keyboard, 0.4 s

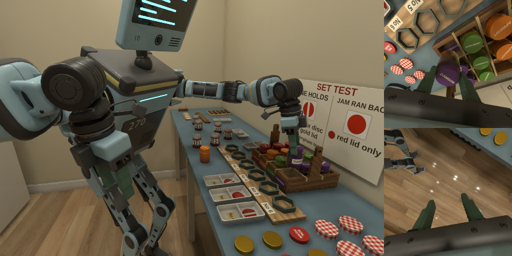R -150 236 342, 11 98 16, 81 0 -58, 55. L 364 299 652, 21 97 -15, 58 0 82, 47. Base. Camera 460, 0 32 95, 100 1 0

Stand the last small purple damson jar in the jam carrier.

L> a1 f29 w2 x10
